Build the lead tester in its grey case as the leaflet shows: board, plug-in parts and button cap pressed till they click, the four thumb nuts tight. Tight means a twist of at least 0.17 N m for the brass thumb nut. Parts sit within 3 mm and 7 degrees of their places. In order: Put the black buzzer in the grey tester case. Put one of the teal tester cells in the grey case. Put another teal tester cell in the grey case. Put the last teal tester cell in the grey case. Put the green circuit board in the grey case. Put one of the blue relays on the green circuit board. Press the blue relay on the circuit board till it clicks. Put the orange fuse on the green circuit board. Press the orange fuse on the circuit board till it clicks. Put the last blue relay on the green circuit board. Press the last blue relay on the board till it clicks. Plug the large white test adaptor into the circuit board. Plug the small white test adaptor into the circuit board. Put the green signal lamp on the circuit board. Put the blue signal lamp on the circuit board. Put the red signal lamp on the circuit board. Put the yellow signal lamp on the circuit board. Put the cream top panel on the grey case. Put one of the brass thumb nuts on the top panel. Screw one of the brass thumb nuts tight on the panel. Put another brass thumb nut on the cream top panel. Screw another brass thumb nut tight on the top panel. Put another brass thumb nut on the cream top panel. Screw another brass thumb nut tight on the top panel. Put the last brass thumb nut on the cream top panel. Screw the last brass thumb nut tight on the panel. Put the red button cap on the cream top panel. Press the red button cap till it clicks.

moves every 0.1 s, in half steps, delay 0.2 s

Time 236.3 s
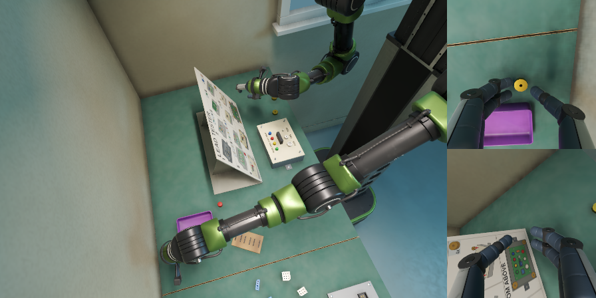C559 R505705443462575553589546500029t500477645i512523647m488522647e606691468 L448728282501600500400501494028t500523645i512478647m488478647e546659313

hold
L502500501
Lt500497500i500505500m500504500
Lt500496500i500506500m500505500
Lt500496500m500505500
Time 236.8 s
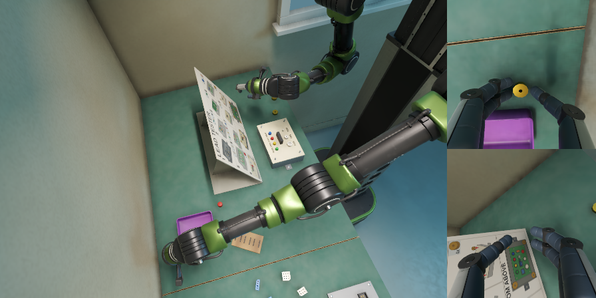C559 R505705443462575553589546500029t500477645i512523647m488522647e606691468 L448730281500600500400500494028t500523645i512478647m488478647e545658312

Lt500496500i500506500m500505500
Lt500496500i500506500m500505500
Lt500501500i500503500m500505500
Lt500498499i500503499m500502499
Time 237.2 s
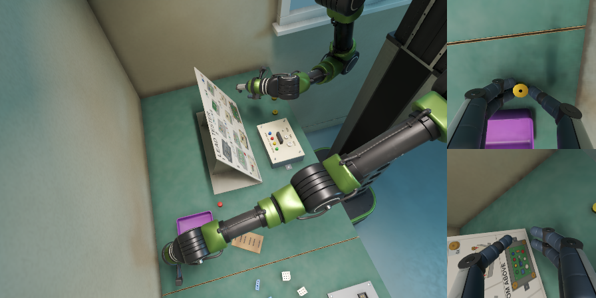C559 R505705443462575553589546500029t500477645i512523647m488522647e606691468 L448730281500600500400500494018t500519645i512484647m488483647e545658312

Lt500495498i500504498m500502498
Li500503498
Li500503499m500503499
Li500504499
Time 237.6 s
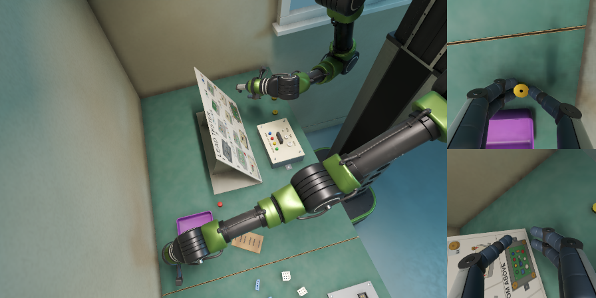C559 R505705443462575553589545500029t500477645i512523647m488522647e606691468 L448730281500600500400500494017t500519645i512485647m488484646e545658312

hold
hold
L502482501
L502466501
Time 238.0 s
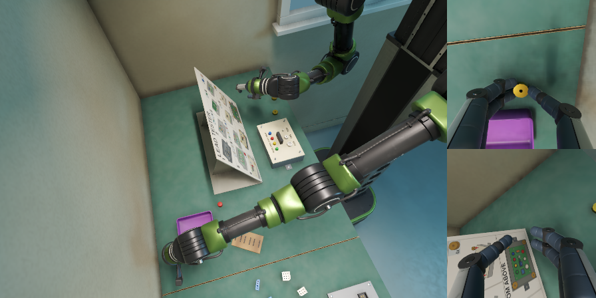C559 R505705443462575553589546500029t500477645i512523647m488522647e606691468 L448730281500600500400500495017t500518645i512485647m488484646e545658312

L502452501
L502450501
L503464499
L503480499
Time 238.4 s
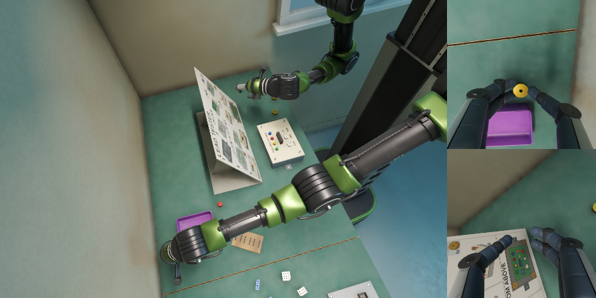C559 R505705443462575553589546500029t500477645i512523647m488522647e606691468 L448724281500600500400500495017t500518645i512484647m488484646e546660313

hold
hold
hold
R502498501 L503496502
R502492501e498494496 L503490502e498490499
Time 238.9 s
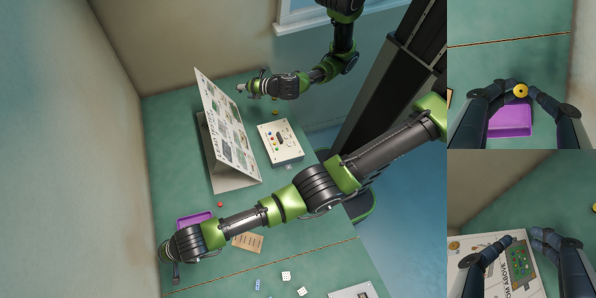C559 R505705443462575553589545500029t500477645i512523647m488522647e606691468 L448722281500600500400500494017t500518645i512484647m488484646e546660313

R502482501e498484496 L502482501e498480499
R503470499e497472498 L502470501e498466499
R503460499e498460499 L502460501e498456499
R503450499e498454496 L502448501e498450499
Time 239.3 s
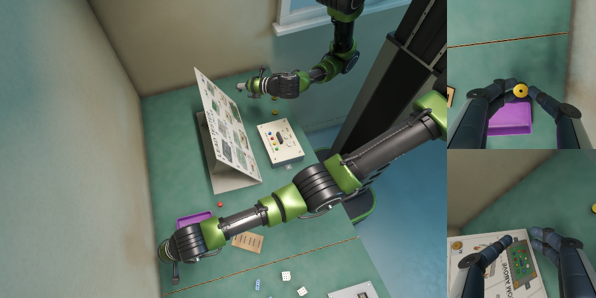C559 R505703443462575554589545500029t500477645i512523647m488522647e606689468 L448719281500600500400500494017t500518645i512484647m488484646e546658313

R502442501e496452495 L503440499e498448499
R502438501e496452495 L503436499e498448499
R502440501e496452495 L503438499e498448499
R502448501e498452496 L502446501e498448499
